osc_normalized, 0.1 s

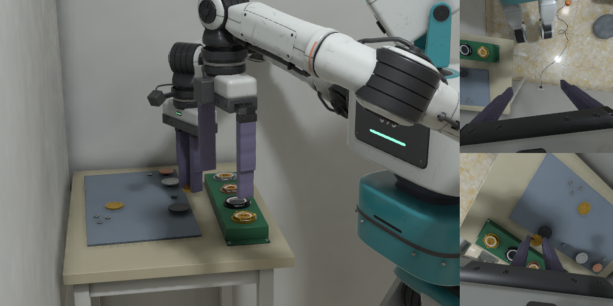R 364 -361 874, 0 0 -100, 22 -98 0, 31. L 440 -16 1013, 0 0 -100, 0 100 0, 128. Base. Camera 902 1015 1414, -39 -87 -31, -91 42 -1

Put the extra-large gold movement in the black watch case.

[-0.068, 0.037, -0.001, -0.001, 0.009, 0.288, 0.55, 0.000, 0.000, 0.000, 0.000, 0.000, 0.000, -1.00, 0.000, 0.000, 0.000]
